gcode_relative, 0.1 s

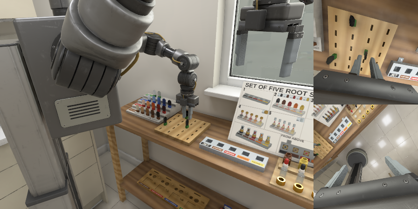R 430 -324 471, 0 0 -100, 0 -100 0, 110. L 532 161 91, 0 0 -100, 46 -89 0, 25. Base. Camera 54 -639 584, 33 85 -41, 92 -38 -6

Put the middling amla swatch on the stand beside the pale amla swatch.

T2 G91 G1 X0.0 Y0.8 Z-15.1
